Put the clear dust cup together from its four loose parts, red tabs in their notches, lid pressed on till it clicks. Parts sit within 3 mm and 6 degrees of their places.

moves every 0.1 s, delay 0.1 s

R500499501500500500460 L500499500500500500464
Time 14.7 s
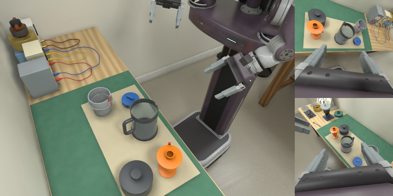C548 R517601440481559421402483510094e557506498 L557627382426567502476471593094e607521395

R494501499500501500460 L497498495499499500500
R483503497500503499460 L492497487498499499500
R470505495500506498477 L486495476496498498500
R458507493500508498500 L480492466494496497500
R452509492501509498500 L476491461493495496500
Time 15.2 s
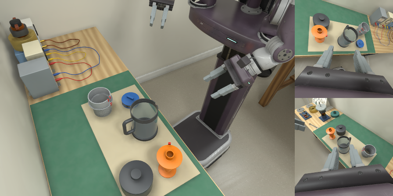C548 R505603438477559423403485517032e548508495 L551625372427569496472476593058e605520395

R450512493501510498500 L475491459491494495500
R451514493500511498500 L477492460490494495500
R452515493500511498500 L479493462489493495500
R453517493501512498500 L484495469490494496500
R454520494501512498500 L490496479493495497500
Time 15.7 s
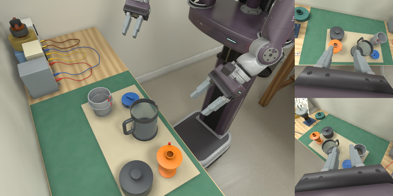C548 R477612434466562429407490536032e529517487 L539622351435572476461495592058e599521395

R456522494500512497500 L496497489495497498500
R457525495500513497500
R459528495501513498500
R461531495501513498500 L501499500500499500500
R463533496501513498500
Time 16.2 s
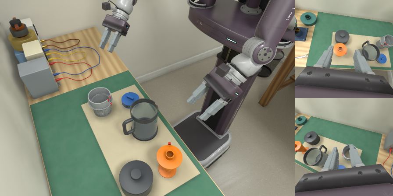C548 R453627430456565438417496555032e513531480 L537621349437572471458500591058e598522395

R465536496501513498500
R470537497500513498500
R474537498500512497500
R480532499501510498500
R486524500501508499500
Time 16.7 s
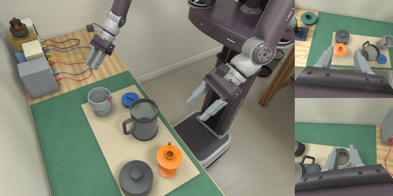C548 R437648428448568449430500571032e503551473 L537621348438573471458500591058e598522396

R493514500500505500500
R498504500
hold
hold
hold
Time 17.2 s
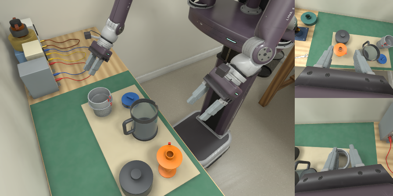C548 R435652428446568451433500574032e502555472 L537621348438573471458500591058e598522396

hold
hold
R501498501 L502498501
L502498501
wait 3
R501502500 L501502500
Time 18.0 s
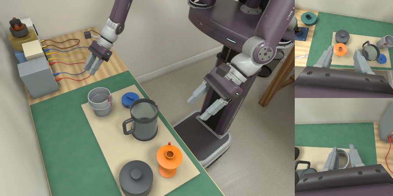C548 R435651428446568451433500574032e502554472 L537621348437573471458500591058e598522396

R501508500e498508499 L501508501e499509499
R501515501e498515499 L501515501e499516499
R501519501e498520499 L501520501e498520497
R501519501e499520499 L501519501e498519497
R501516500e500517499 L501516500e499517499
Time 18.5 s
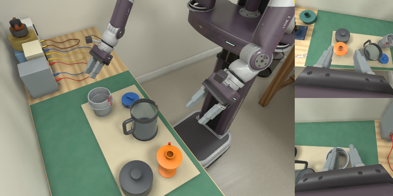C548 R435659428446568451433500574032e501563472 L537629348438573471458500591058e598530395

R502515501e500517499 L501515501e499517499
R502515501e500516500 L502515501e499516500
R501513501e500516500 L501514501e500516500
R501515500e500516500 L501515500e500517500
R501516500e500517499 L501515500e500517499
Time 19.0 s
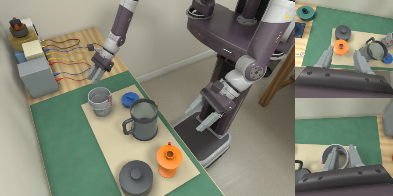C548 R435668428445568451433500574032e501571472 L537638348437572471458500591058e598539395

R501515500e500517500 L501515501e499516499
R501511501e501513500 L501512501e500514500
R501505501e501508501 Le502510502
hold
hold
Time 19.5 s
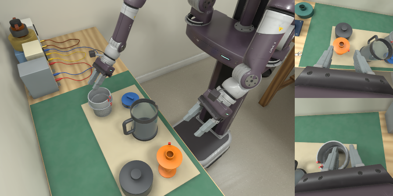C548 R435674428446568451433500574032e502577472 L537644348437572471458500591058e598544396

Re500501500 Le499501498
hold
R500500500
R499506500 L501500501
R497513499
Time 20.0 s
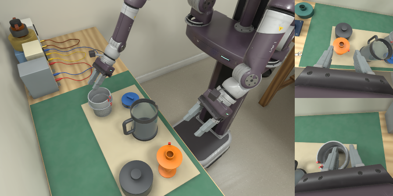C548 R435675428446568451433500574032e501578472 L537644348438573471458500591058e598544396

R496519498
R496521497
R497519497500500500500
R499515498
R501508500
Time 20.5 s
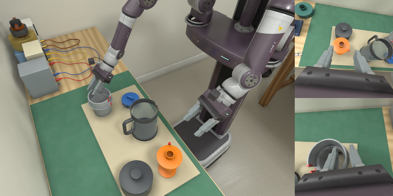C548 R432685426446569451433500574032e499588470 L537644348438573471458500591058e598544396

hold
R501500501
hold
R501499500500500500468
hold
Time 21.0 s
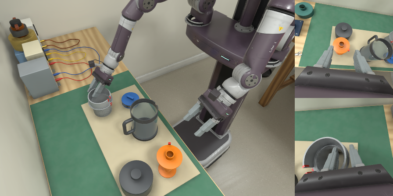C548 R432687426446569451433500574032e499589470 L537644349438573471458500591058e598544396

hold
hold
R501497500
R501488500500498500500
R502476500500495500500
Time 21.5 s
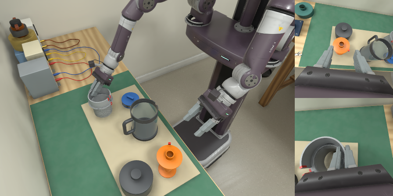C548 R432686426446569452433500574012e499589470 L537644348438573471458500591058e598544396

R503462499500491500500
R504452497499489500500
R509448493499487500500
R514448490500485500500
R521451484500483500500
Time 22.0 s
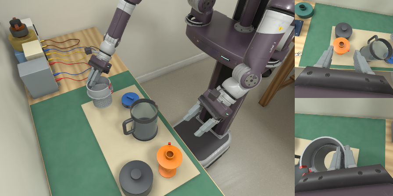C548 R435663424456568442420499560011e502568475 L537644349438573471458500591058e598544396

R528456479500482500500
R535465474500482500500
R541473471500482500500
R544481468500483500500
R545488467500484500500
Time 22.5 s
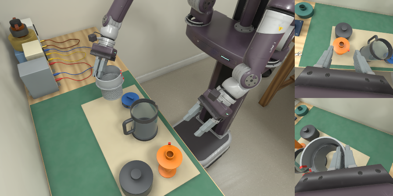C548 R452644411475569431405497532011e511555472 L537644349438573471458500591058e598544396

R546494467500485500500
R546498467499486500500
R545500468499487500500
R543500471500488500500
R535499477500490500500
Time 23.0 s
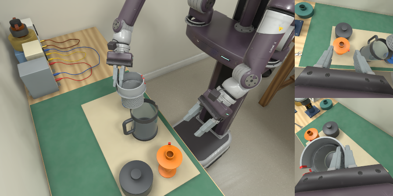C548 R476643392493569428400497506011e519553463 L537644348438573471458500591058e598544396

R525499484500493500500
R514499492499496500500
hold
R501499501500499499500
hold
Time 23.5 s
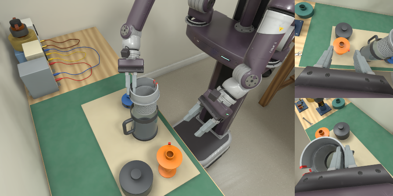C548 R485643386500568427400497497011e521553460 L537644348437573471458500591058e598544396

hold
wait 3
R501499502
hold
hold
R501503501501500502500
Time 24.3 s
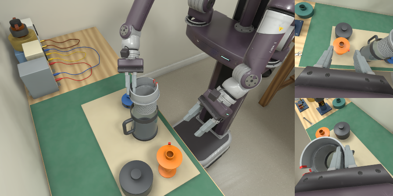C548 R485643386500569427400497497011e521553460 L537644348437573471458500591058e598544396

R500509501502501504500
R500518501502501504500
R500526501502500503500
R500529501
R500528501
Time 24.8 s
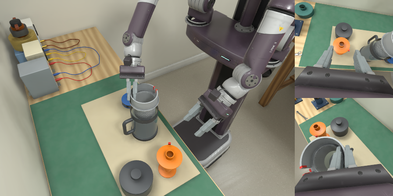C548 R485654386497571430400492497011e519560457 L538644348437573471458500591058e598544396

R501522502
R501516502
R501507501
hold
hold
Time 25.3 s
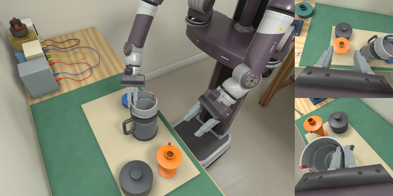C548 R485662386496571430400492497011e517565455 L538644348437573471458500591058e598544396

hold
R500500501
hold
R501502501
R501503501
R501504501
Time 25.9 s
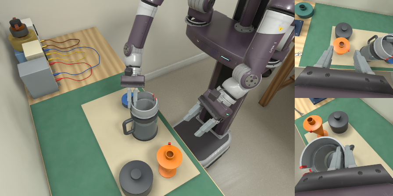C548 R485663385496571430400492497011e517567455 L537644348437573471458500591058e598544396

R501504501
R501504501
R501504502500500501500
hold
hold
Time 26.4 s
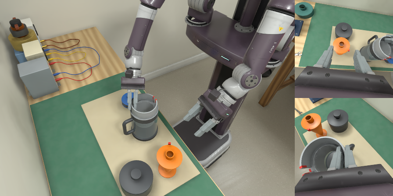C548 R485666386496571430400491497011e516568454 L538644348437573471458500591058e598544396

hold
R500500500500500500513 L492503496
L483507491499500501500
L476516488
R500498501 L474524487499501502500
R501489501 L477530488
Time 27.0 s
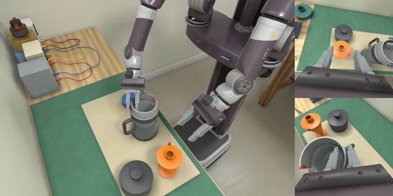C548 R485666385496571430400491497024e516568454 L529650344437572471458500591058e591553390

R501479502 L483533491499500502500
R499469505499500500500 L490527495
R496464511499501499500 L495519498
R489470523498503499500 L498509500498500501500
R482480534497505498500
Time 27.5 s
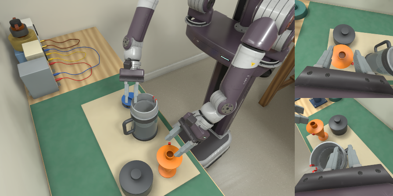C548 R483652389495570429400491499024e519557461 L522664340435570471459500591058e585565385

R479485540496506497500
R479486541495507497500 L500499501500499500500
R479488539494507497500
R481490535495507497500
R486493527496507498500
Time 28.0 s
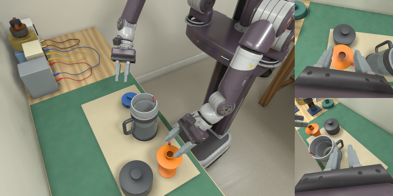C548 R472645410489564424401497512024e515552475 L522664340435570470458500591058e585565385

R491496518496506498500
R495498509
hold
hold
hold
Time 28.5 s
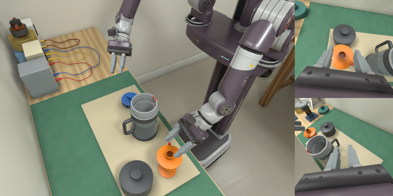C548 R468643416486561422402500518024e513552478 L522664340435570470458500591058e585565385

L500507500
L498515499500501500500
L496519498
L496521498
L497519499
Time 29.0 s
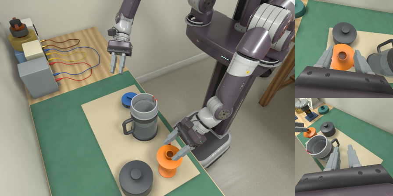C548 R468643416485561422402500518024e514552478 L520672339435570471459500591058e582573382

L498513500500500501500
L499507500
hold
L501499501
R501499501
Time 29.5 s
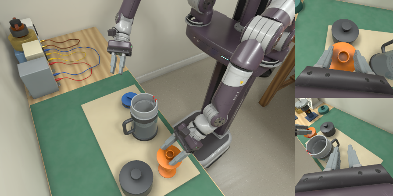C548 R468643416485561422402500518024e514552478 L519677339434569471459500591058e581577381

hold
hold
L501499501500500500460
L501499501500500500460
L501499501500500500460
L501499501500500500490
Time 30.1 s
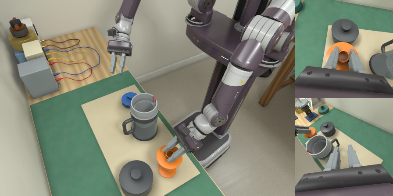C548 R468643416485561422402500518024e514552478 L519677339434569471459500591031e581576381

L501493501500501500490
L501483501500503500490
L500470501500506500500
L500459501500508500500
L499453502500510500500
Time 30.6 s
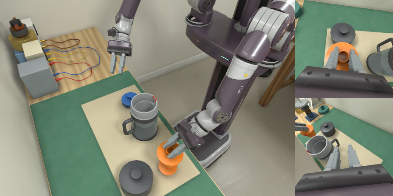C548 R468643416486561422402500518024e514552478 L519665339432570476466500594031e583567382

L498450504500511500500
L497449507500513500500
L495450512500514500500
L492454517500515501500
L489458523500517501500
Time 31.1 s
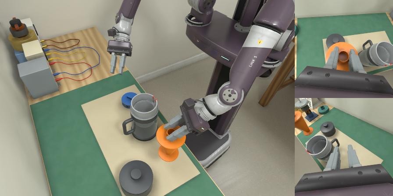C548 R468643416486561422402500518024e514552478 L516639344429569492490501599031e589549386

L486463529500517500500
L484470533500517500500
L483477537501518500500
L482483540501518500500
L481488543500517501500
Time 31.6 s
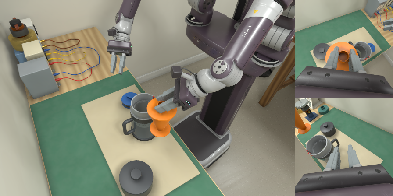C548 R468643416485561422402500518024e514552478 L509625360430570513519501598031e589543391

L480492546500517501500
L480496547500517501500
L480499545500516501500
L483500538500514500500
L488499529500510500500
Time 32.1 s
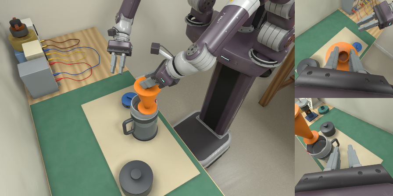C548 R468643416485561422402500518024e514552478 L497623386438570534549501587031e581544398

L493499518501506501500
L499499507501503501500
hold
hold
hold
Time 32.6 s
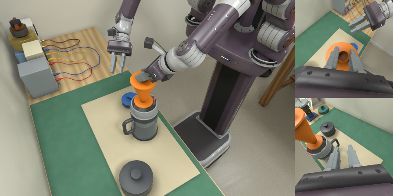C548 R468643416485561422402500518024e514552478 L495623390439570538554501584031e579544399

L501507502500501499500
L502516502
L502525501
L502531500
L502533500
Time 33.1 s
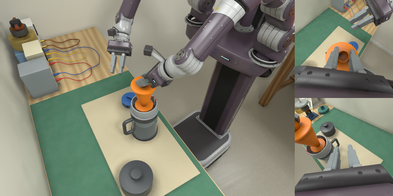C548 R468643416485561422402500518024e514552478 L495634391440570539555501583031e575549397

L502534501
L502533500500500500500
L502530500
L502524500
L502517501
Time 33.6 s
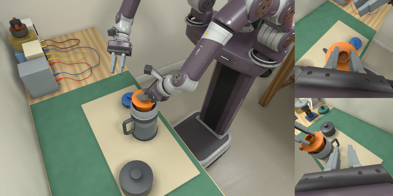C548 R468643416485561422402500518024e514552478 L495652391440570539555500583031e569560393

L502508501
hold
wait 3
L501499500
L501500500500499500500
L501501500501498500500
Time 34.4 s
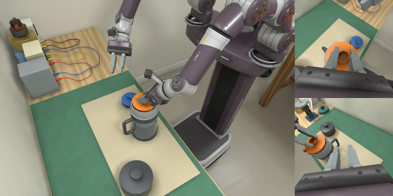C548 R468643416486561422402500518024e514552478 L495654391440570539555500584031e569561393

L501502500
L501504500
L501504500
L501504500
L502504500
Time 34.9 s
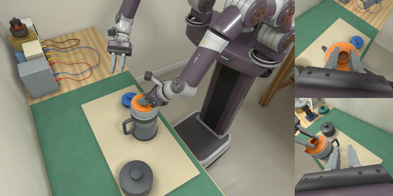C548 R468643416486561422402500518024e514552478 L495656391440570539554499584031e568563392

L502504501
L501504501
L501504500
L501504500
L501504500
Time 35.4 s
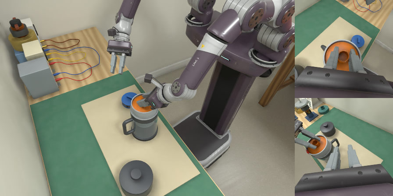C548 R468643416485561422402500518024e514552478 L495659391440570539554499584031e567565391

L502505501
L502505501
L501504500
L501504500
L501504500
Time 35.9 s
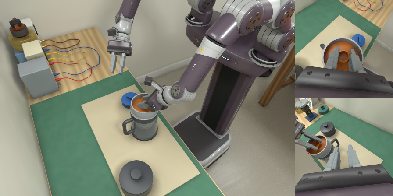C548 R468643416485561422402500518024e514552478 L495662391440570539554499584031e566567391

L501504501
L502504501
L502503500
hold
hold
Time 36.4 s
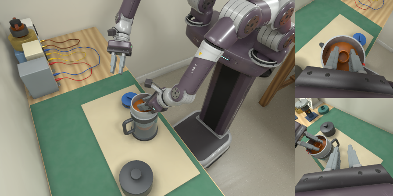C548 R468643416485561422402500518024e514552478 L495665391440570539554500584031e566569390

R505504506503503499540 L501500501500500500510
R509510513505505498540 L501500501500500500508
R513519518508508498540
R514527522510510497500 L501497500
R514537522511510496500 L501488500
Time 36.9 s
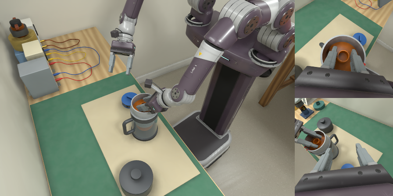C548 R472650422480568430404501528066e516551478 L495665391440570539554500584039e566569391

R513543520511510496500 L501478500
R511546518511510497500e489520486 L503468497500499500500e503492502
R510547515510509497500 L506461492500497500500
R508546512509508497500 L512462481499493500500
R506543510507507498500 L518468470499489499500
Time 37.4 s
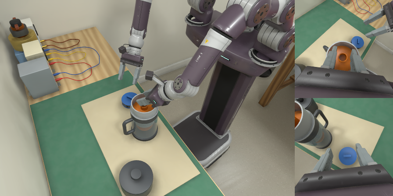C548 R478675432475582448410501544066e511564472 L497650388438570536551500586039e574557393

R505533507506506499500 L521471465500486499500
R503522505504504500500 L521473464500485499500
R502511503 L521476464500484498500
L520479467500484498500
R500499500 L518482470499484499500
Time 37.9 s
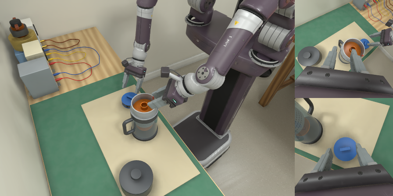C548 R479689435473586456414499551066e510572469 L507635369432571518525499597039e586546392

L516485472499483499500
L514490475499484498500
L512493479500486498500
L509496486500489499500
L507498491499492499500
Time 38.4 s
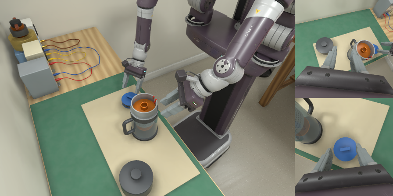C548 R479688435473586456414499551066e510572469 L515629355431572498497499600039e591542394

L504499496499495499500
hold
L501499500500500500500
L501499500
hold
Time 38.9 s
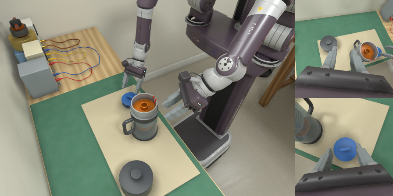C548 R479688435473586456414499551066e510572469 L516629353432573494491500600039e592541394

hold
hold
hold
L501499502
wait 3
R500507499500501499500
